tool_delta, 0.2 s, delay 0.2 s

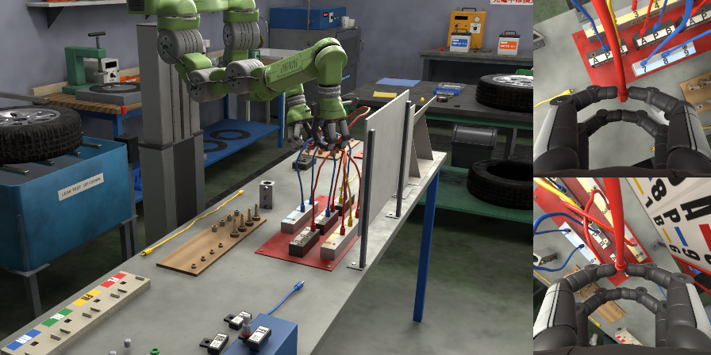R 174 437 1456, 5 100 3, 45 0 -89, 9, tips 19 -13 131, 18 12 130, -18 4 130, -18 -7 130. L 140 532 1776, 24 93 -29, -77 0 -64, 9, tips 18 13 131, 18 -12 130, -18 -5 131, -18 5 131. Base. Camera 720, 0 34 94, 100 -1 0

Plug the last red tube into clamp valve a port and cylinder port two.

R502498499500500500491t500508495i500486490m500487492r500512493 L499498499500500500491t500489493i498515491m500515490r500484489 B504578501
